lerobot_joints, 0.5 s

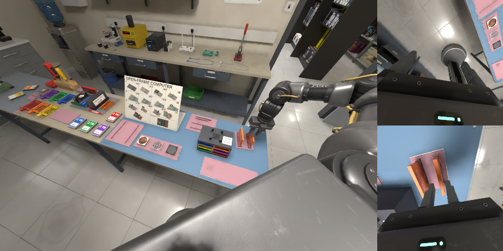R joints 96 78 -122 103 -64 -4 -34, 378 -556 98, 0 0 -100, -53 -85 0, 26. L joints -29 140 34 102 -73 39 135, 478 416 438, 0 0 -100, 0 -100 0, 110. Torso joints 866. Base. Camera 121 -30 697, 59 -25 -77, -39 -92 0
{"right_j1.pos": 96.1, "right_j2.pos": 77.5, "right_j3.pos": -121.8, "right_j4.pos": 102.6, "right_j5.pos": -64.4, "right_j6.pos": -4.2, "right_j7.pos": -34.4, "right_grip.pos": 24, "left_j1.pos": -29.4, "left_j2.pos": 139.7, "left_j3.pos": 33.8, "left_j4.pos": 101.8, "left_j5.pos": -72.9, "left_j6.pos": 39.2, "left_j7.pos": 135.2, "left_grip.pos": 100, "t1.pos": 865.8, "forward.pos": 0.0, "left.pos": 0.0, "turn_left.pos": 0.0}

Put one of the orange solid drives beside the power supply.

{"right_j1.pos": 95.0, "right_j2.pos": 76.8, "right_j3.pos": -122.0, "right_j4.pos": 101.0, "right_j5.pos": -63.1, "right_j6.pos": -3.9, "right_j7.pos": -35.1, "right_grip.pos": 24, "left_j1.pos": -29.4, "left_j2.pos": 139.8, "left_j3.pos": 33.8, "left_j4.pos": 101.7, "left_j5.pos": -72.9, "left_j6.pos": 39.2, "left_j7.pos": 135.2, "left_grip.pos": 100, "t1.pos": 865.8, "forward.pos": -0.1, "left.pos": 0.0, "turn_left.pos": 0.0}
